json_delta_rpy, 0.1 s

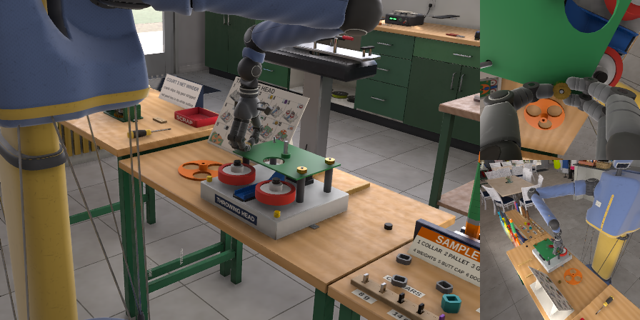R 524 -138 918, 0 0 -100, -94 -35 0, 15, tips 0 -20 157, 15 19 159, -15 16 158. Base. Camera -515 -1518 1548, 55 75 -36, 81 -58 3

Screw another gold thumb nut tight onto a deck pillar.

{"arm": {"position": {"x": 0.3, "y": -0.3, "z": 0.1}, "rotation": {"roll": 0.0, "pitch": 0.0, "yaw": -9.9}, "grip": 0.00}}
